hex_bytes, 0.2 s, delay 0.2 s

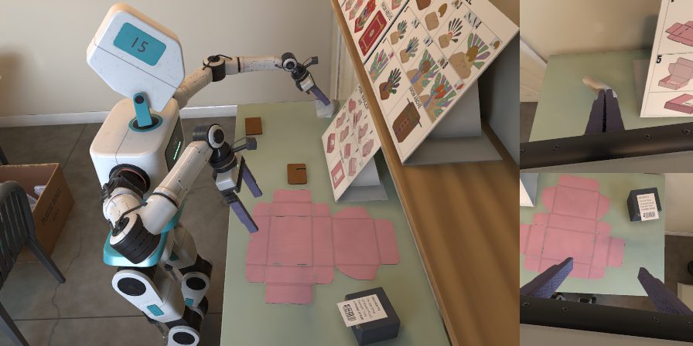R -62 872 938, 37 93 -3, -8 0 -100, 128. L 229 1039 1783, 62 78 8, 12 0 -99, 2. Base. Camera 1171, -3 62 78, 100 6 0

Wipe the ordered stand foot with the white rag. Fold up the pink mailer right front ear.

8008008008008008000007207EF9D680688B7E5F4C800800800
